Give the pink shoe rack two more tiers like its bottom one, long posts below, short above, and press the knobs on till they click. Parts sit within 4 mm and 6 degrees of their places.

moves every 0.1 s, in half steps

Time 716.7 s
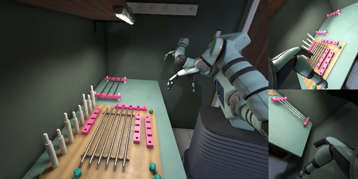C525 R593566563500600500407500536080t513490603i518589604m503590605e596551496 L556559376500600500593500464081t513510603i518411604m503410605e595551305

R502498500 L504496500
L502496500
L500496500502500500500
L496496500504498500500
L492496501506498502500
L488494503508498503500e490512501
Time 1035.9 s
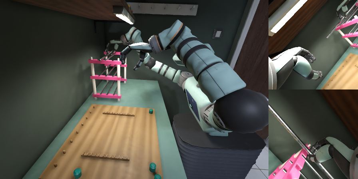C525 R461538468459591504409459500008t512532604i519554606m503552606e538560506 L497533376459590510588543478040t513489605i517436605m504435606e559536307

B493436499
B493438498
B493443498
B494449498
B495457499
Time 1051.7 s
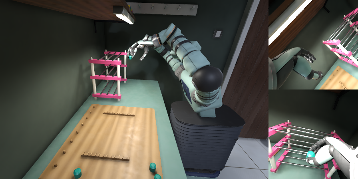C525 R494549520471583453408490538020t512523605i519555607m503555607e580547576 L505533424459590511588543477040t513489605i517436605m504435606e566537350

R471444572502520500500
R473450564502516500500
R478460551502512502500
R485470537502508502500
R493482520
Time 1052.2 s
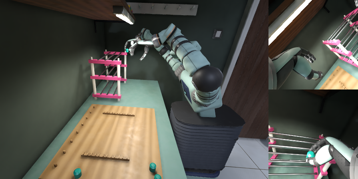C525 R488539534466584457413490549020t512523605i519555607m503555607e579544574 L505533424459590511588543477040t513489605i517436605m504435606e566537350

hold
R502496498500502500500
hold
hold
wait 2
R502496496
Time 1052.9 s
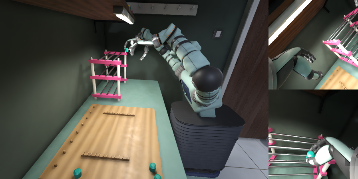C525 R487539534466584457414490549020t512523605i519555607m503555607e578544574 L505533424459590511588543477040t513489605i517436605m504435606e566537350

hold
hold
hold
B504500500
B514499501
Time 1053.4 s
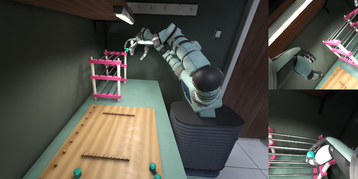C525 R487538534465583457414489549020t512523605i519555607m503555607e577544574 L505532424458590511587543477040t513489605i517436605m504435606e565537350

B527498502
R490506501500500500500 B539497503
Re504496500 B546497503
B546497504
B541497503
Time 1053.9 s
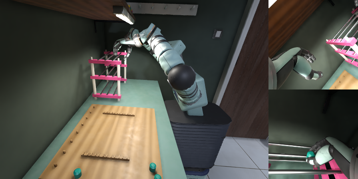C525 R461540536466584457413490548020t512523605i519555607m503555607e556543576 L481534426459591510588542478040t513489605i517436605m504435606e545536352

B531497502
B517499501
hold
hold
hold
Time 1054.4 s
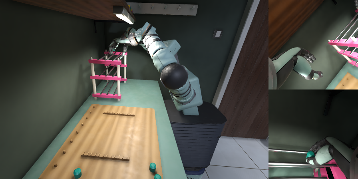C525 R457538536465583457413489548020t512523605i519555607m503555607e548543577 L477532426458590510588543479040t513489605i517436605m504435606e538536353

hold
hold
hold
hold
hold
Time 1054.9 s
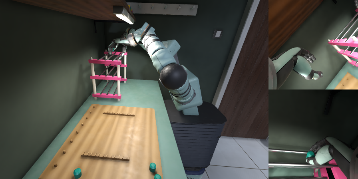C525 R456539536466583457413489548020t512523605i519555607m503555607e547543577 L476533426459590510588543479040t513489605i517436605m504435606e538536353

hold
hold
R489498517
R475496538
R464496553
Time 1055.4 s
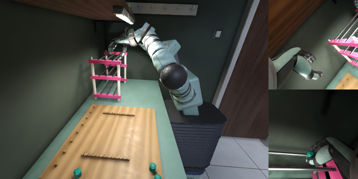C525 R452538542466583457413490548020t512523605i519555607m503555607e546544577 L476533426459590510588543479040t513489605i517436605m504435606e538536353

R457494565
R450490575
R448488576
R453490569
R464494555
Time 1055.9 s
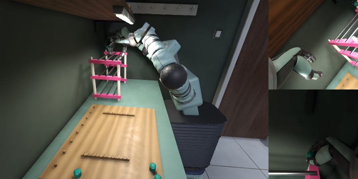C525 R439537560467583456413490548020t512523605i519555607m503555607e536545570 L476533426458590510588543479040t513489605i517436605m504435606e538536353

R477502538
R488510521
R495506510
hold
hold
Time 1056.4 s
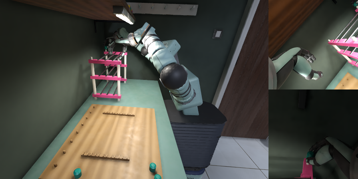C525 R435539566466583457413489548020t512523605i519555607m503555607e533545567 L476533426458590510588543479040t513489605i517436605m504435606e538536353

hold
hold
hold
R504500496500500498500
R504502494
R502500494498500498500
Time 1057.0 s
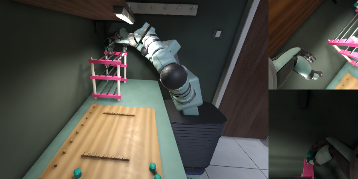C525 R435539565467584457413490548020t512523605i519555607m503555607e533545567 L476533426459590510588543479040t513489605i517436605m504435606e538536353

R502500496498500498500
R504502498
R504506498
R504508498
R504510498
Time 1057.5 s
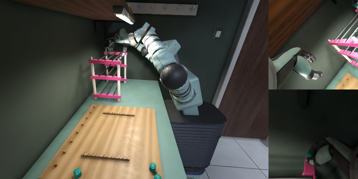C525 R435541565467584456413491548019t512523605i519555607m503556606e533546568 L476533426458590510588543479040t513489605i517436605m504435606e538536353

R502514500
R502516502t499504499
R500514500t499506500
R500510500i500499500
hold
